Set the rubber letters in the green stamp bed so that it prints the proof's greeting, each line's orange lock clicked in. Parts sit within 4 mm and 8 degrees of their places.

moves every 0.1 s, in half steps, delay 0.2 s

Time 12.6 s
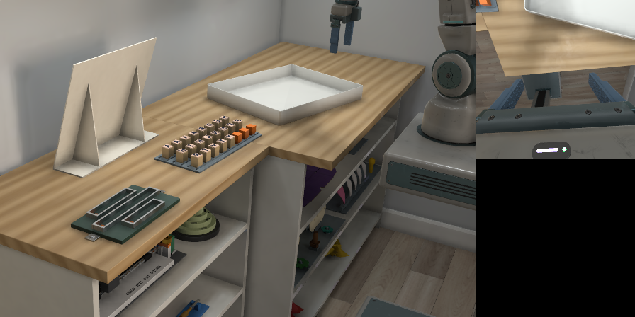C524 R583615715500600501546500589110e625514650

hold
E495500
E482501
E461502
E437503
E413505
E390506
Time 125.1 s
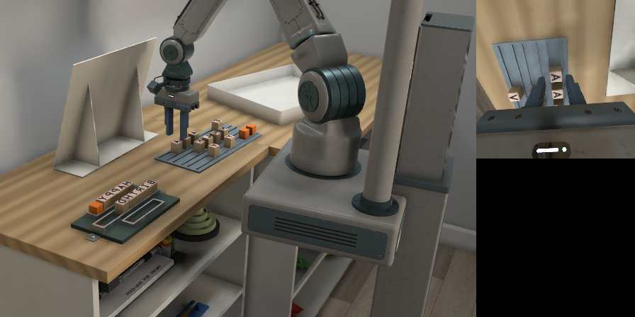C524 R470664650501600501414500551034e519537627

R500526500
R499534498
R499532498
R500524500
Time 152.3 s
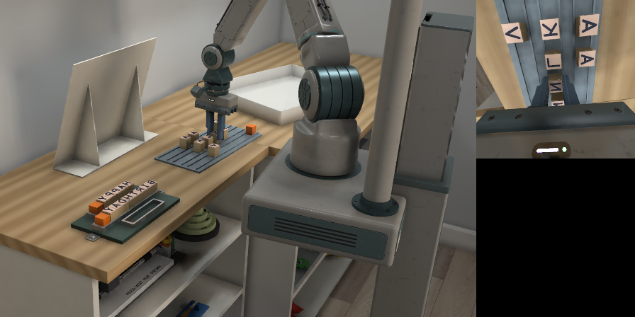C524 R495672670500600500414500551021e535541639

R500470500
R498442494
R489424465
R481424433500498500500
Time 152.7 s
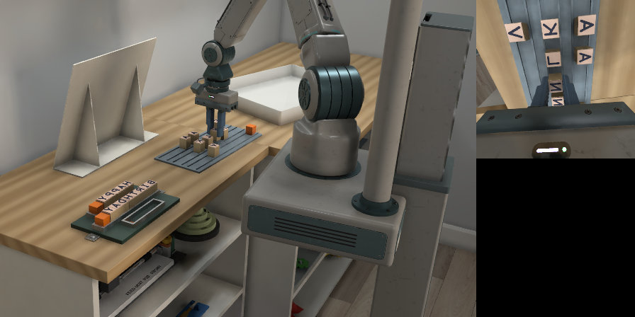C524 R495668670500600501414500551021e536540638

R469448401
R464474382499498498500
R462492373499498498490
R462498373498496501500
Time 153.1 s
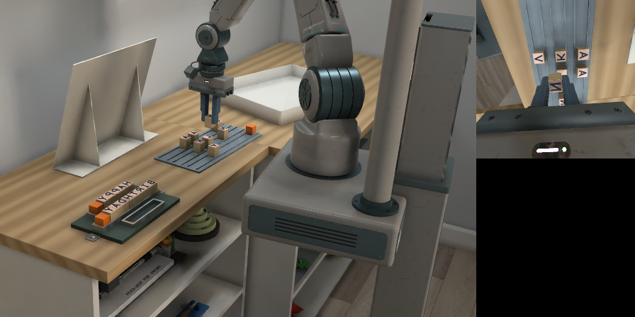C524 R490655654500600501414499551021e538529626

R464500372498496501500
R464500372
R461500371499498498500
R461500371
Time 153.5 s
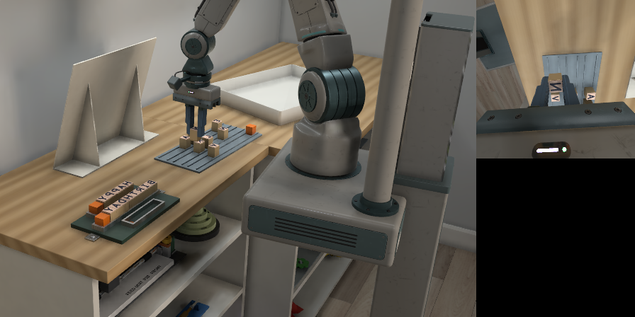C524 R482655627500600501413499549021e530523614

R462500373498496501500
R462500373
R462500373498496501500
R463504374
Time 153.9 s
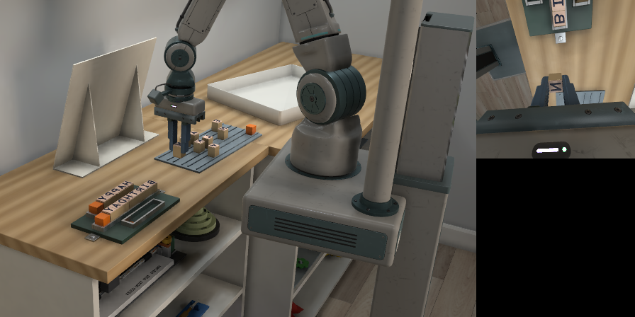C524 R474655600499600500412499547021e521521601

R466510388
R472520407500498500500
R479528437
R489532465
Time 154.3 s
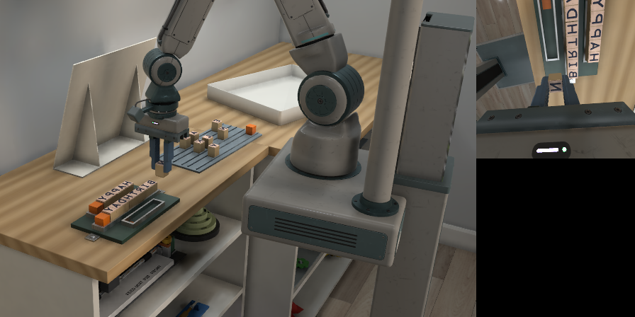C524 R466656575499600500411499546021e512522590

R497520487
hold
hold
hold
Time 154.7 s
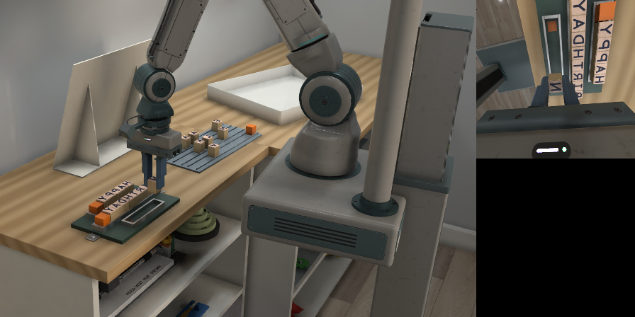C524 R464661568499600500411499545021e505526585

R498512501
R498524504
R498532504
R500532503
